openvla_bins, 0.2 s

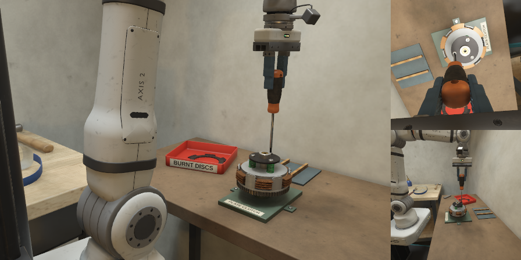R 184 -109 775, -1 97 25, -79 15 -60, 31. Camera 384, 2 -96 -26

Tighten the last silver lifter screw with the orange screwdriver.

129 128 130 126 217 152 0
